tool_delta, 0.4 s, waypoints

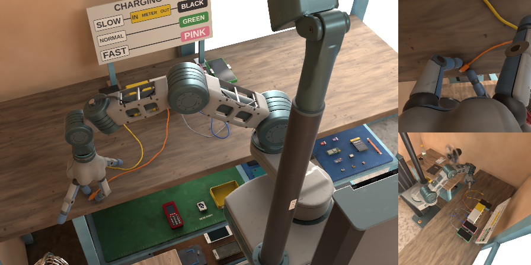R -303 1105 777, -3 100 -5, 85 0 -52, 21, tips 0 -20 157, 124 0 139, 0 20 157, -124 0 138. Base. Camera 1123, 0 74 68, 100 0 0

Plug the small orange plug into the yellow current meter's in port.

R500500497500500500491t500506500i500500500m500496500r500500500
